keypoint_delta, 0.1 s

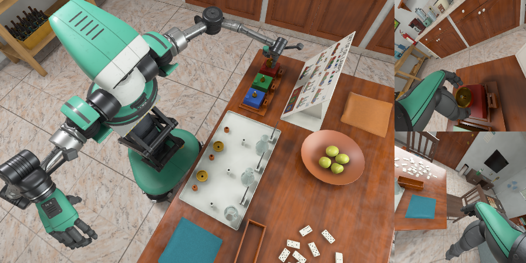R -378 656 97, 0 100 0, 53 0 -85, 96, tips 15 -12 123, 21 106 124, 4 106 125, -13 107 122, -28 104 102. L 302 991 937, 1 100 0, -1 0 -100, 59, tips 15 -10 125, 24 -84 126, 6 -84 125, -10 -40 66, -22 -39 59. Base. Camera 1092, -9 88 47, 99 10 0

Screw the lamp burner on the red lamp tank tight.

R500501500500499500500500500t500500500i500500500r500500500 L499503498527501507470500497t500500500i500500500m500500500r500500500l501500500 B500500500
